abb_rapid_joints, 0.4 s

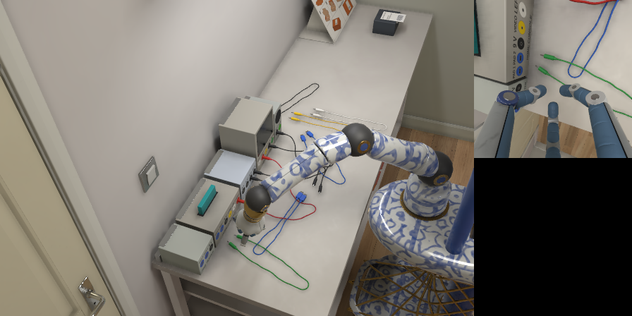R joints -34 49 17 65 -31 63 -102, 557 375 939, 27 -10 -96, -90 33 -29, 25, tips 0 -21 147, 18 10 146, -17 10 146. Torso joints 512. Base. Camera 68 1230 2287, 35 -61 -71, -90 -43 -8
MoveAbsJ [-34.2,48.7,16.6,65.2,-31.4,63.2,-101.9], vmax, fine, tool0;
g_MoveTo 25.1;
Set_thumb [0.0,-20.6,146.7];
Set_index [17.9,10.3,146.5];
Set_middle [-17.5,10.4,146.3];
Set_torso [512.5];
Set_base [0.0,0.0,0.0];

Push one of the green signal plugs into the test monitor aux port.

MoveAbsJ [-33.9,51.6,16.2,63.5,-32.1,61.6,-102.3], vmax, fine, tool0;
g_MoveTo 19.9;
Set_thumb [0.0,-17.6,145.7];
Set_index [14.9,8.3,145.5];
Set_middle [-15.0,8.4,145.3];
